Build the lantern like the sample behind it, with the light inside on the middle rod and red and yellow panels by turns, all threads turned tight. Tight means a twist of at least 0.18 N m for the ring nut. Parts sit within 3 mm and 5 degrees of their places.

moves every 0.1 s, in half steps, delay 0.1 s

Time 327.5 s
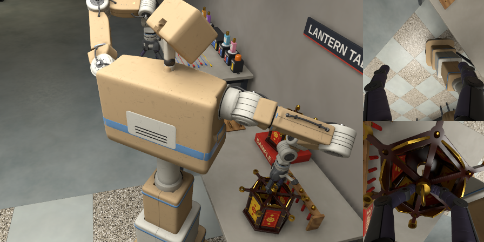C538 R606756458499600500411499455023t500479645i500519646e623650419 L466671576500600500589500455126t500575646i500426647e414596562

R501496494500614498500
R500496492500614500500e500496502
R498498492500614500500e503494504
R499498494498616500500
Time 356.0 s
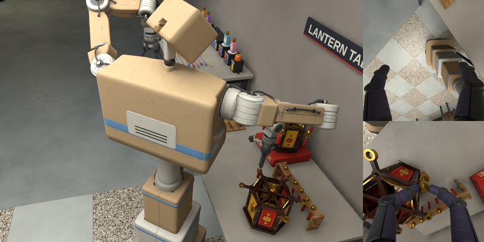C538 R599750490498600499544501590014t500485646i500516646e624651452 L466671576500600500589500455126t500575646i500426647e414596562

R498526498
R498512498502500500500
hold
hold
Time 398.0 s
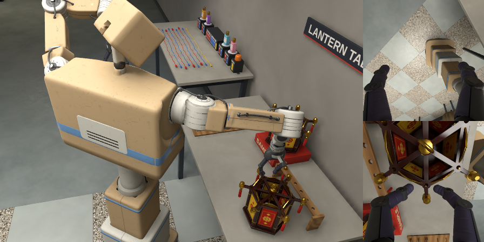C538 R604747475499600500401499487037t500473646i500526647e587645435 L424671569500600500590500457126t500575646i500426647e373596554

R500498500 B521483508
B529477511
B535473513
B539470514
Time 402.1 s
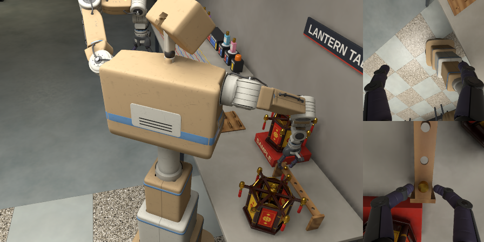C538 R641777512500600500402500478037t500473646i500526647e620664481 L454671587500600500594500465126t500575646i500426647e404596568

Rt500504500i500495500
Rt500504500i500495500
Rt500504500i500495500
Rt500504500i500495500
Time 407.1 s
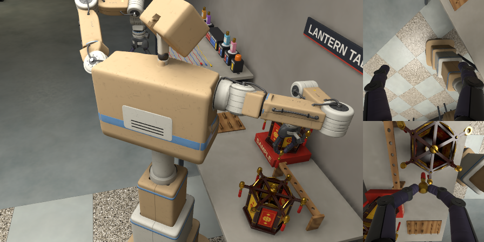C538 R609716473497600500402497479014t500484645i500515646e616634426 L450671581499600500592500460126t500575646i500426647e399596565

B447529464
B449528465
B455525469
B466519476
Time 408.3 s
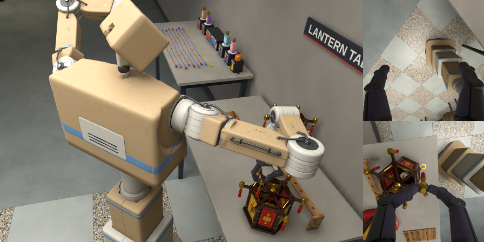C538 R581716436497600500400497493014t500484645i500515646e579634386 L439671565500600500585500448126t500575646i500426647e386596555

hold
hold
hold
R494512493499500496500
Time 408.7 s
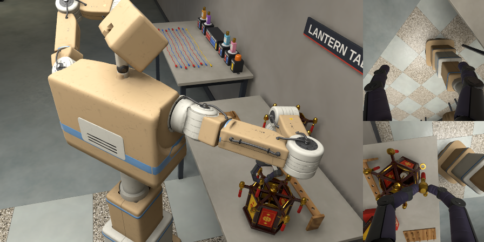C538 R581716436497600500400497493014t500484645i500515646e579634386 L439671565500600500585500448126t500575646i500426647e386596555

R494530489499500494500
R494548489
R497556496
R498552498
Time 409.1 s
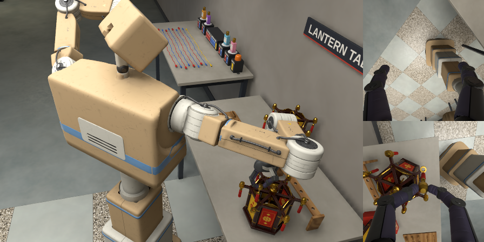C538 R580724435499600499400499493014t500484645i500515646e579635386 L438671565500600500585500448126t500575646i500426647e386596555

R498540500
R498520498
hold
hold
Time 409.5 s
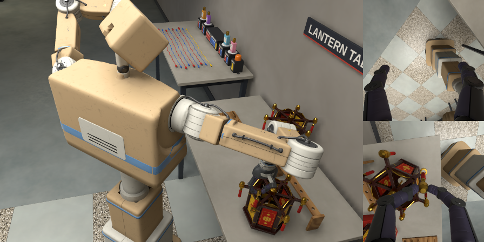C538 R581731435499600499400499493014t500484645i500515646e580637388 L439671565500600500585500448126t500575646i500426647e386596555

R496496499
R496498499
R496508499
R495516497500502498500
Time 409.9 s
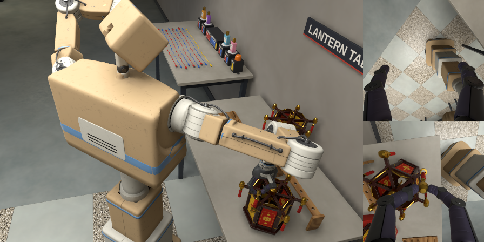C538 R580732435500600500400499493014t500484645i500515646e580637388 L439671565500600500585500448126t500575646i500426647e386596555

R495520497
R496518499500500500500
R496512499
hold
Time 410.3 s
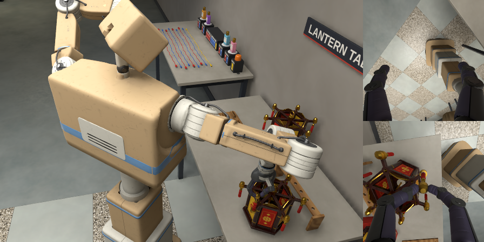C538 R580736435500600499400500493014t500484645i500515646e581639389 L439671565500600500585500448126t500575646i500426647e386596555

hold
hold
R498512500
R498532500
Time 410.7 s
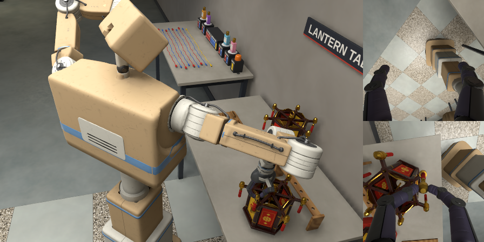C538 R580737435500600499400500493014t500484645i500515646e581639389 L439671565500600500585500448126t500575646i500426647e386596555

R498552500
R498562498
R498562498
R498552498
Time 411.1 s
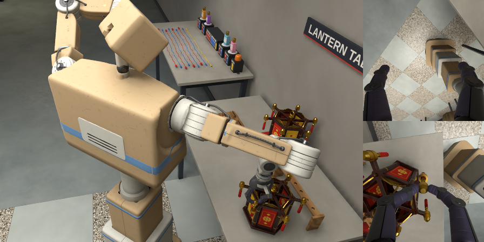C538 R580748435499600499400499493014t500484645i500515646e582643393 L439671565500600500585500448126t500575646i500426647e386596555

R496538499
R496526499
R496510499
R498502500
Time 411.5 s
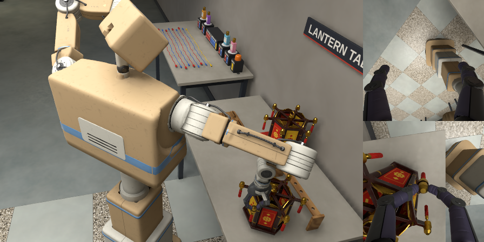C538 R580756435500600499400499493014t500484645i500515646e582648396 L439671565500600500585500448126t500575646i500426647e386596555

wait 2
Rt500511496i500484494
Rt500504499i500494498
Rt500499500i500501500
Rt500497500i500503500
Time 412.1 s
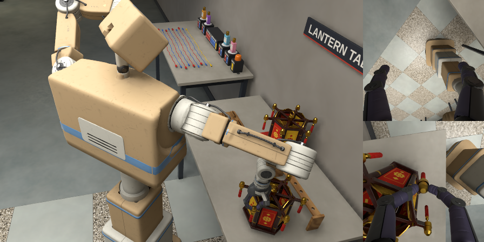C538 R580757435500600499400500493015t500483646i500515646e582648396 L439671565500600500585500448126t500575646i500426647e386596555

Rt500495500i500505500
Rt500492500i500509500
Rt500495500i500507500
hold
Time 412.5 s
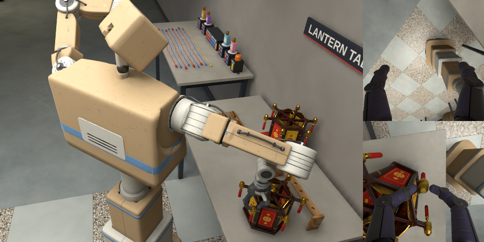C538 R580757435500600499400500493026t500478646i500520647e582648396 L439671565500600500585500448126t500575646i500426647e386596555

R498492498t500496500i500505500
R496472499
R495448495
R486426481
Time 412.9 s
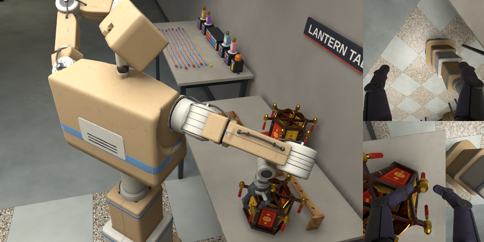C538 R580755435500600499400500493038t500473646i500527647e582647395 L439671565500600500585500448126t500575646i500426647e386596555

R473414461
R466414446
R463420438
R467438448
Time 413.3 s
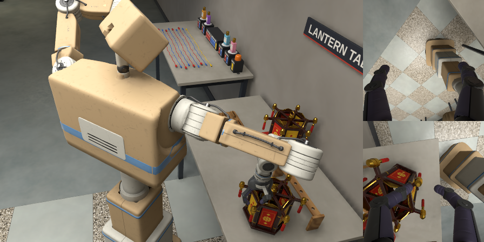C538 R576739428500600500400500493040t500471646i500528647e578636385 L439671565500600500585500448126t500575646i500426647e386596555

R476454462e472470463
R486474481e483490479
hold
hold
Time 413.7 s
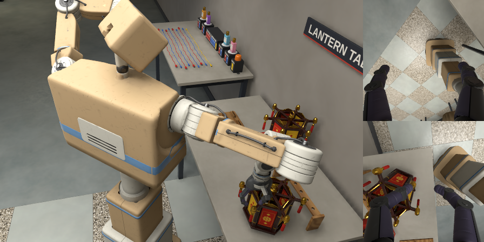C538 R571729420500600500400500493040t500471646i500528647e572629376 L438671565500600500585500448126t500575646i500426647e386596555

R498498498
hold
hold
hold
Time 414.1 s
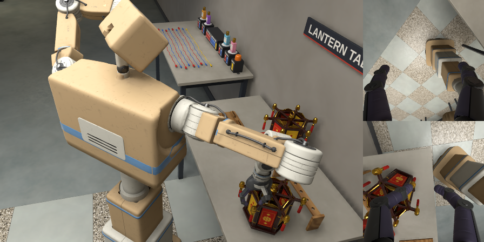C538 R571729420500600499400500493040t500471646i500528647e572629376 L439671565500600500585500448126t500575646i500426647e386596555

hold
hold
hold
hold
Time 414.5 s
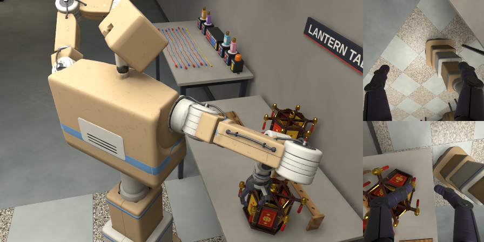C538 R571729420500600499400500493040t500471646i500528647e572629376 L439671565500600500585500448126t500575646i500426647e386596555

hold
hold
hold
hold
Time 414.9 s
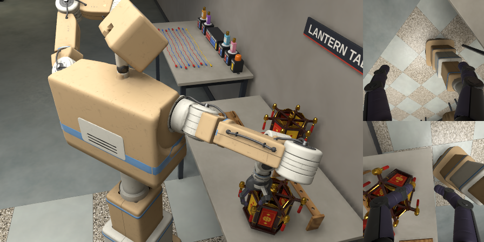C538 R571729420500600499400500493040t500471646i500528647e572629376 L439671565500600500585500448126t500575646i500426647e386596555

done
